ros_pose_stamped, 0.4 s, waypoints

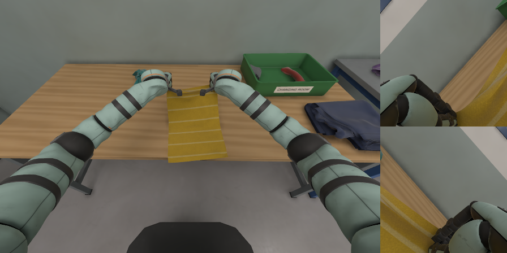R 700 -101 134, 36 2 -93, 93 5 36, 0, tips 14 29 105, 18 40 105, 6 40 105. L 700 94 134, 36 -2 -93, -93 5 -36, 0, tips 13 -33 105, 17 -38 104, 5 -39 105. Base. Head 0 43. Camera 153 0 541, 62 0 -79, 0 -100 0
right_pose: {position: {x: 0.7004, y: -0.1012, z: 0.1344}, orientation: {x: 0.678, y: 0.712, z: 0.133, w: 0.126}}
right_gripper: {position: 0.0000}
right_thumb: {thumb_x: 0.0139, thumb_y: 0.0289, thumb_z: 0.1046}
right_index: {index_x: 0.0181, index_y: 0.0401, index_z: 0.1048}
right_middle: {middle_x: 0.0060, middle_y: 0.0401, middle_z: 0.1048}
left_pose: {position: {x: 0.7004, y: 0.0935, z: 0.1342}, orientation: {x: -0.676, y: 0.714, z: -0.132, w: 0.127}}
left_gripper: {position: 0.0000}
left_thumb: {thumb_x: 0.0131, thumb_y: -0.0334, thumb_z: 0.1048}
left_index: {index_x: 0.0174, index_y: -0.0385, index_z: 0.1042}
left_middle: {middle_x: 0.0051, middle_y: -0.0390, middle_z: 0.1046}
base: {forward: 0.0000, left: 0.0000, turn_left: 0.000}
head: {pan: -0.001, tilt: 0.752}

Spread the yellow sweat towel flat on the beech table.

right_pose: {position: {x: 0.7058, y: -0.1015, z: 0.1478}, orientation: {x: 0.675, y: 0.708, z: 0.149, w: 0.142}}
right_thumb: {thumb_x: 0.0155, thumb_y: 0.0534, thumb_z: 0.0940}
right_index: {index_x: 0.0154, index_y: 0.0251, index_z: 0.0973}
right_middle: {middle_x: 0.0046, middle_y: 0.0324, middle_z: 0.1000}
left_pose: {position: {x: 0.7058, y: 0.0935, z: 0.1484}, orientation: {x: -0.671, y: 0.711, z: -0.151, w: 0.145}}
left_thumb: {thumb_x: 0.0156, thumb_y: -0.0591, thumb_z: 0.0917}
left_index: {index_x: 0.0157, index_y: -0.0236, index_z: 0.0963}
left_middle: {middle_x: 0.0044, middle_y: -0.0322, middle_z: 0.1011}
base: {forward: -0.0002, left: 0.0000, turn_left: 0.000}
